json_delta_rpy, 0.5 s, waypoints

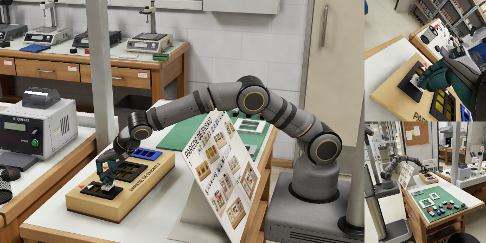R 633 219 96, 0 1 -100, 100 -9 0, 4, tips 13 31 105, 17 48 106, 3 48 105. Base. Camera 18 1330 793, 30 -88 -38, -95 -32 0

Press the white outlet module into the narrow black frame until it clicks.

{"arm": {"position": {"x": -0.8, "y": -0.7, "z": -25.9}, "rotation": {"roll": -0.6, "pitch": -0.2, "yaw": 0.3}, "thumb": {"thumb_x": -0.1, "thumb_y": -0.2, "thumb_z": 0.2}, "index": {"index_x": 1.0, "index_y": -0.5, "index_z": -0.1}, "middle": {"middle_x": 0.1, "middle_y": -0.4, "middle_z": -0.4}}, "base": {"forward": 0.0, "left": 0.2, "turn_left": 0.0}}
